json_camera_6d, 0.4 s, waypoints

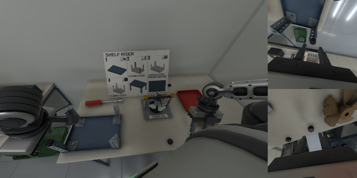R 303 200 423, -3 93 36, 100 5 -5, 42. L -304 169 297, -42 65 63, 7 71 -70, 42. Base. Head -26 46. Camera 499, 0 -70 -72
{"right": {"position": [0.303, 0.200, 0.423], "rotation": [0.066, -0.358, 0.931, 0.997, 0.051, -0.051], "gripper": 0.042}, "left": {"position": [-0.304, 0.169, 0.297], "rotation": [0.905, 0.250, 0.345, 0.069, 0.714, -0.697], "gripper": 0.042}, "base": [0.000, 0.000, 0.000], "head": [-0.450, 0.798]}

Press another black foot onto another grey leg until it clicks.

{"right": {"position": [0.300, 0.228, 0.448], "rotation": [0.066, -0.358, 0.931, 0.997, 0.051, -0.051], "gripper": 0.042}, "left": {"position": [-0.303, 0.169, 0.297], "rotation": [0.904, 0.251, 0.347, 0.069, 0.714, -0.697], "gripper": 0.042}, "base": [0.000, 0.000, 0.000], "head": [-0.452, 0.796]}
